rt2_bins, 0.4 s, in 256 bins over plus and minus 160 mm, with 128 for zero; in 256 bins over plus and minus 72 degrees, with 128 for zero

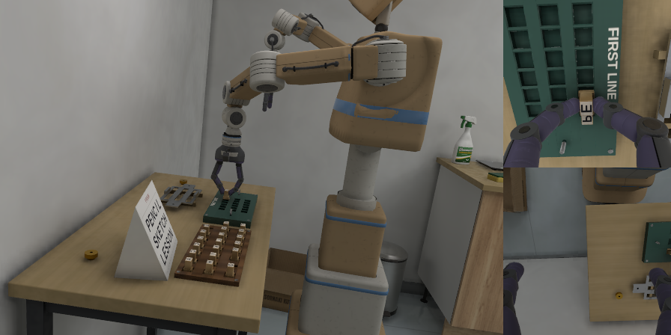R 354 -207 307, 0 0 -100, 0 100 0, 126, tips 0 -74 146, 0 74 147. L 418 92 53, 0 0 -100, 100 8 0, 9, tips 0 13 146, 0 -13 147. Base. Camera 170 1370 443, 13 -96 -23, -98 -16 11

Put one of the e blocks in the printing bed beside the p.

0 128 128 128 128 128 128 0 128 128 128 128 128 128 127 129 125 128 128 128 255 128 128 128 128 128 128 128 128 128
